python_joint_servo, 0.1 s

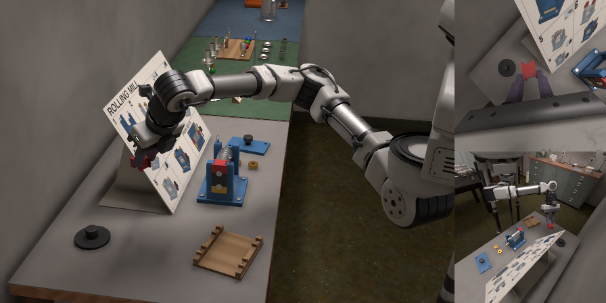R joints 42 104 -77 102 -102 94 78, 813 60 198, 47 -16 -87, -31 -95 0, 28. Torso joints 605. Base. Camera 227 910 788, 36 -79 -49, -91 -42 1
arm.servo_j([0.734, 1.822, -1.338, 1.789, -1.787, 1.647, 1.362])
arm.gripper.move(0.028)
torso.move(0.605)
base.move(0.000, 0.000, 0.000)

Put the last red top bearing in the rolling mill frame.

arm.servo_j([0.893, 1.814, -1.241, 1.924, -1.717, 1.643, 1.261])
arm.gripper.move(0.001)
